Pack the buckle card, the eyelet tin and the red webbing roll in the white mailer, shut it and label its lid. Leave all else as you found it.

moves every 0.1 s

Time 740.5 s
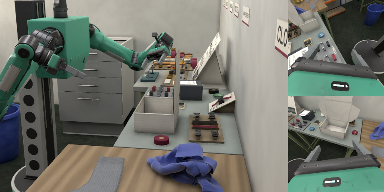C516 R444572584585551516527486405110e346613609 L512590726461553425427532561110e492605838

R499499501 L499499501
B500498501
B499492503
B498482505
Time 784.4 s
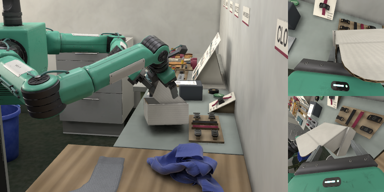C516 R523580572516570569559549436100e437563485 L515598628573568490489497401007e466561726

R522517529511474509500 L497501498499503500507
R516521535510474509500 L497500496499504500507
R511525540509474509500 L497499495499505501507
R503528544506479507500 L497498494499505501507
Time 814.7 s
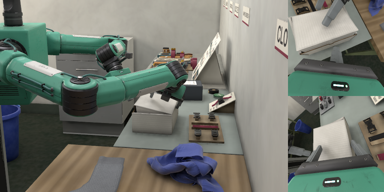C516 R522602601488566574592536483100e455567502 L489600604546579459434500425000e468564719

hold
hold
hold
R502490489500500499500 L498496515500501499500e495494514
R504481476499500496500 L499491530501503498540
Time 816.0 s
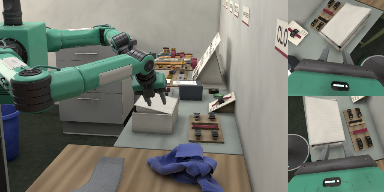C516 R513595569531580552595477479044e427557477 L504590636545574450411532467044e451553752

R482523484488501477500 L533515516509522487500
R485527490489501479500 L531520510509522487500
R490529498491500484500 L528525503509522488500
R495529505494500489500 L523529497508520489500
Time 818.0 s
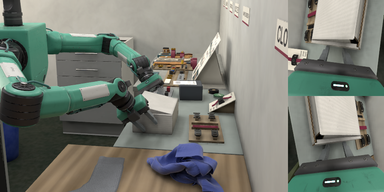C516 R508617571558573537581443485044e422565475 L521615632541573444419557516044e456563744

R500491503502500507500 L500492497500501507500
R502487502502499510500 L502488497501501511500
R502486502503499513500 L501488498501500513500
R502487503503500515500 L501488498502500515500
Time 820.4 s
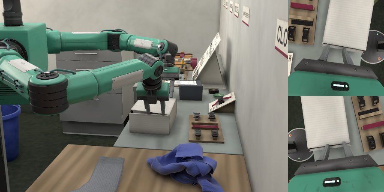C516 R513604573514588546598494482044e438561485 L525604627497587452402507518043e467556724

R492513504497500482500 L492509500497501483500
R491518504496500482500 L492514500498501482500
R491524504495499483500 L491519500498501482500
R490529505494499484500 L490524500499501483500
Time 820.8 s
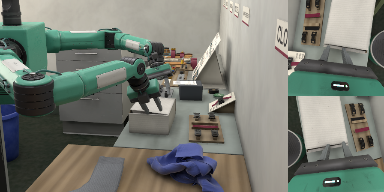C516 R511603574536583543593470481040e431561480 L523602628518583447406531517040e462556734

R489536505494499485500 L489530500500501485500
R490543505494498488500 L490536499501502487500
R503502500500500501500 L503502500501500502500
R504503500500500507500
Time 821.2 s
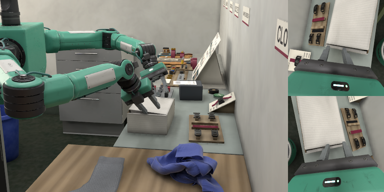C516 R511601573549576542587456478044e426562477 L523601628529577444411543513044e459557739

R507505500499499503495 L506505498502501506500
L498505499
hold
R499503501498500500462 L498503500
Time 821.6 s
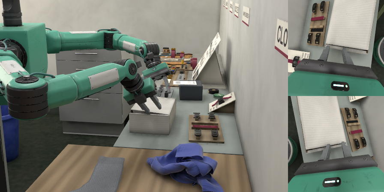C516 R511602574548577542588456480027e426562477 L524601628527578444410542514043e460557738

R499495502499501501500 L499497503
R500482504500503501500 L499488507
R496481508501508504500 L496481513
R492489513502514507500 L492478518
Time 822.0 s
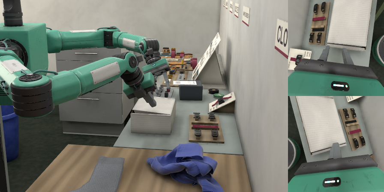C516 R511597576548579539588460472000e428560478 L523596631527579444410541515044e459555740

R491497516502517509500e519496512 L491482520
R492500517503518509500 L492485518
R492500516503519509500 L495491512
R491501517503519509500
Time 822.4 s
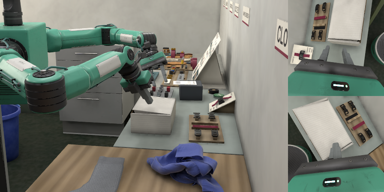C516 R508597582547583531583472451000e436559483 L521591637527578444410542515044e455552746

R491499516503518509500
R490500516503518509500
R490499517503519510500
R490499517503519510500
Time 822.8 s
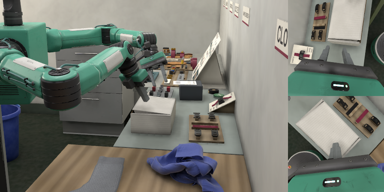C516 R504597589541588522567487427000e445559490 L521591637527579444410541515044e455552746

R491499517503519509500
R491500517503518509500e519497520
R491501516503517508500
R492503513502515507500
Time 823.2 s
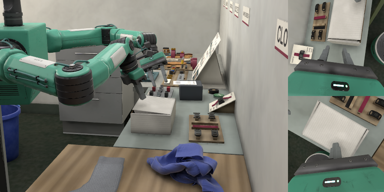C516 R501597596535592516547497412000e452558498 L521591637527579444410541515044e455552746

R494509509502510505500
R497514504
R498512501500501501500
hold
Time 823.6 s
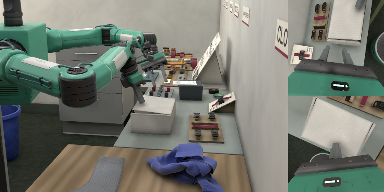C516 R500602598532593515542500409000e454560501 L521591637527579444410541515044e455552746

hold
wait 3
R500499499 L500500500
hold
hold
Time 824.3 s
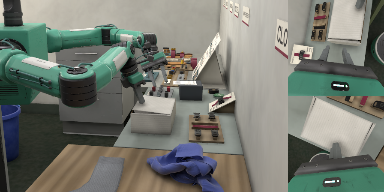C516 R500601597532593515542500409000e454560500 L521592637527579444410541515044e455552746

L499499499
R499499500
hold
R499500500
R499502500
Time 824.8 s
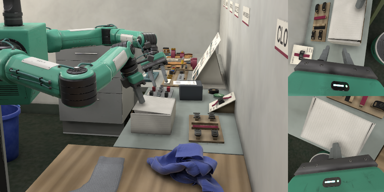C516 R500601597533593515542500409000e454560500 L521591637527579444410541515044e455552746

R499503500
R499503500
R499504500
R499505500
R499499500500500500500
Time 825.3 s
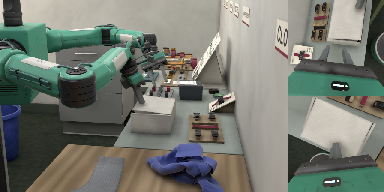C516 R500602597533593515542500409000e454561500 L521591637527578444410542515044e455552746

hold
hold
R499500500
hold
hold
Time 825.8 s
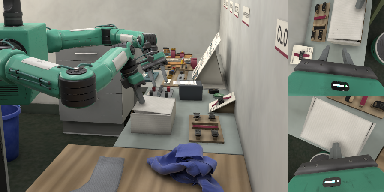C516 R500602597533593515542500409000e454561500 L521591637527578444410541515044e455552746

R500487500501499500500 L485499500499497501460
R502475499502497500540 L471498498498493502460
R508472498506490500540 L465497492497487505469
R514479498510484501540 L467497484495481508500
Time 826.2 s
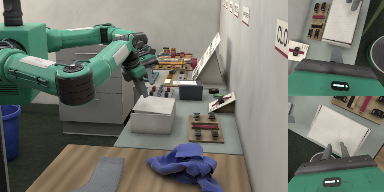C516 R503593597531592523550505414040e453559499 L510591635530578445407537501000e453551749

R521489496513480501540 L471500476494478509500
R523496496514479501540 L473502473494477509500
R523500496514479501531 L474503471494476509500
R522502497513479501500 L473504469493476508500
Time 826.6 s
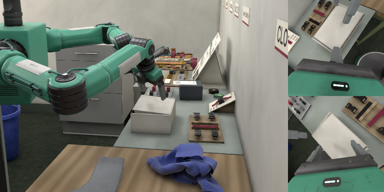C516 R512592595518586548573521435100e448563494 L499592624538578450408523467000e457550744

R522504498513478501500 L472506468493476508500e519504469
R520505499513479500500 L473508469493477508500e519507467
R517506501513479500500 L475510471493477508500e519511466
R513508502513480500500 L478512474493477508500e517514465
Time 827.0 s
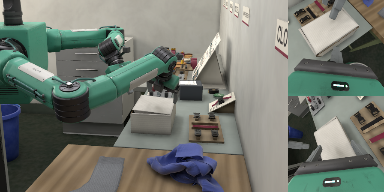C516 R521595594499575567588532465100e450570497 L488596611544578456423509437000e464552730

R507511507511482501500 L487515476494480506500
R501512510508486500500 L497517478495485505500
R495512514505491500500 L504515484497491503500
R492512514503496500500 L508513491499496501500
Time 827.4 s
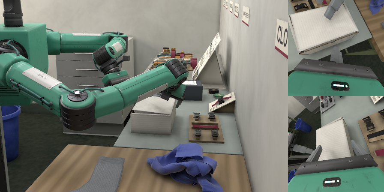C516 R521600598487567573592535485100e453578503 L487603603547579461436500424000e469559718

R494507510 L511508495
L512505497
L510502499
L507500500
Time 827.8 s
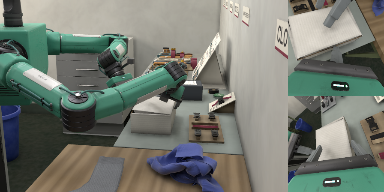C516 R520602600487566574592535485100e453579504 L492605602547579461436500423000e469561716

L505499500
L504498500
L503497500
L502496501
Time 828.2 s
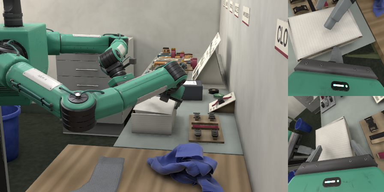C516 R521602600487566574592535485101e453579504 L493605601547579461436500423000e469561716

L502493501
L502491501
L502490500
L501491501
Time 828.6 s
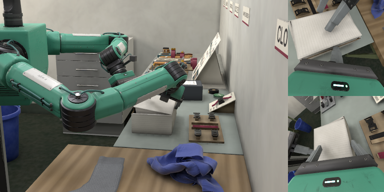C516 R521602600487566574592535485101e453579504 L494602601547579461436500423000e469559716

L498494501e500495501
L494496502
L485495503
R498499501 L478494505
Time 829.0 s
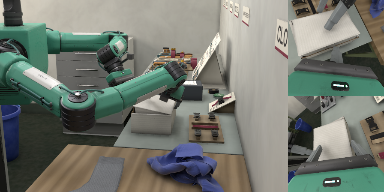C516 R520602600487566574592535485100e453579504 L491601602547579461436500423000e469558716

L482495504
hold
hold
hold
